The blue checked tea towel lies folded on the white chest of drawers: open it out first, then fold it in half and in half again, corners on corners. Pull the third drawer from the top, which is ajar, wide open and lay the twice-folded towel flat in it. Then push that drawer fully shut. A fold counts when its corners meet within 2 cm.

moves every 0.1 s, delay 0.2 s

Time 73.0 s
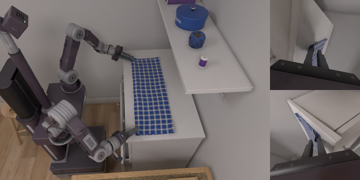C550 R497743376568535564456590497016e421667353 L491743527590544498544410503016e405664496

R485475502498502507500 L485475495499500507500
R493468504498503508500 L493468493499500509500
R498470505497503509500 L498470494500500510500
R500477504497503508500 L500478496500500509500
R500487502499502505500 L500488499
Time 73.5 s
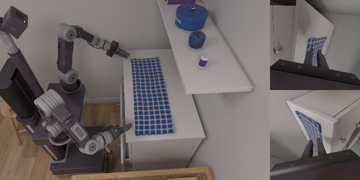C550 R489731377566546560445584497016e404657365 L483731524584555498555416503016e394657483

R500495501 L500495500499500502500
hold
hold
hold
hold
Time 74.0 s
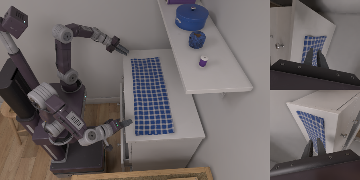C550 R489726378564551557440580497016e401657368 L483727524580560498560420504016e393657481

R500500505497497499534 L504500495503503499534
R501500511494493496500 L509499489507508499500
R502499519489488493500 L517499481511514498500
R503499526485484490500 L523498474515519498500
R503499532482482488500 L527498469518522497500
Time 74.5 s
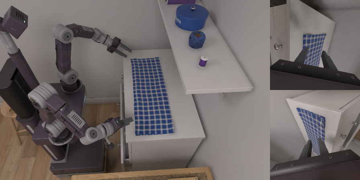C550 R489726381562552559444582488040e401657368 L486727521580560496559420494050e393657481

R503499533481480487500 L529497466519524497500
R503498533480479487500 L529497465520524497500
R503499533480480487500 L529498465520524496500
R503499533480480487500 L529498465520525496500
R503499533481479487500 L529498466520525497500
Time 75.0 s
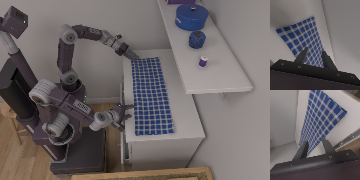C550 R491726398553560560474579444050e400656372 L501726504579560483543428445050e399658481

R503499533481479488500 L529498466520525497500
R503499532481480488500 L529498466520525496500
R503498532481480487500 L528498466520525496500
R503498532481480487500 L528498466520525497500
R504498532480480487500 L528498467520524497500
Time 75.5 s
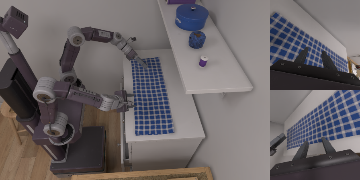C550 R494726416547570554516554417050e402656376 L516726485572564471506454411050e410661481

R504499532481480487500 L528498467519524496500
R504499532482480487500 L527499467519524496500
R504501532483481488500 L527501468518522497500
R505505532486486491500 L526506468514517497500
R505511531491490494500 L524511469509511498500
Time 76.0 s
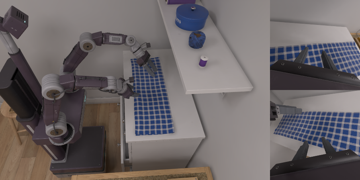C550 R497726435545578544559511420050e408658383 L533726466560573466459492409050e429672478

R505516530496495497500 L521515471504506498500
R505518527 L518517474
R503515520 L512514480
R501509512 L507509487
R500503505 L503503493
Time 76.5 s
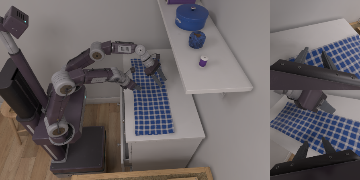C550 R500734449546579540566500425050e414661390 L543734453557575466449500414050e439682473

R499501501
hold
L499499500
hold
hold
hold
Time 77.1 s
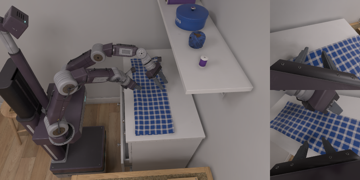C550 R500736451546579541566501425050e416663392 L544735450558574466449500414050e441684471

R499498499
hold
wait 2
R499506500499502500500 L498505501500498500500
R500513501499505500500 L497512502500496500500
R500519502499507500500 L497519503500495500500
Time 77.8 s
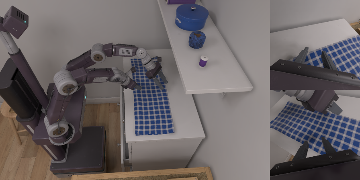C550 R500736451546579540565500424050e416663392 L544736451558574467450500413050e441683471

R500522503500508501500 L497522503500494500500
R500519502500506501500 L497519503
R499513500 L498513501501498500500
R499508499 L498508501
R499505499 L498505499
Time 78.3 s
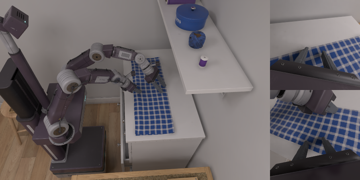C550 R501746452549580534557500418050e419665396 L543746452560574471456500410050e439682471

hold
hold
R499505499499500501490 L500505500500500501490
R499505499499500501490 L499505500500500501490
R500505499499500501490 L499505500500500501490
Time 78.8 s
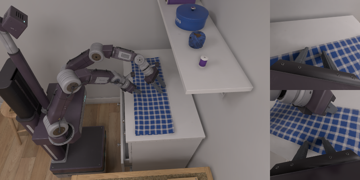C550 R501746452550579535557500418050e419665396 L543746452561574471457500410050e440682470

R500505499499500501490 L499505500500500501490
R500505499499500501490 L499505500501501501490
R500505499499500501490 L500505500501501501490
R500505499499500501490 L500505500500500502490
R500505499499500501490 L501505500500500501490
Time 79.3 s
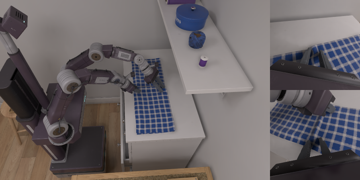C550 R501746452550579535557501418031e419665396 L543746452561574471457501410021e439682470

R499505499499500501490 L501505500501500501490
R499505499499500501490 L501505500501500501494
R498505499499500502494 L501505500500500501494
R498505499499500502494
hold
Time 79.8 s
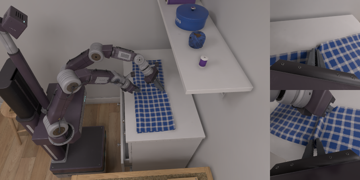C550 R501746452551579535557500418006e419665396 L542746452560574471457500410004e439682470

hold
hold
R497506499499500502490
hold
R497506499
hold
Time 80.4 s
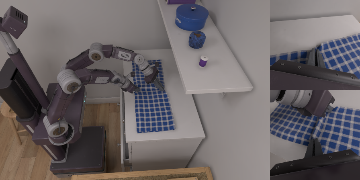C550 R501746452551579535556500417003e419665396 L542746452560574471457500410004e439682471

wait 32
R498506499
R499506499 L500505500
hold
R499506499 L499505500
R500506499
hold
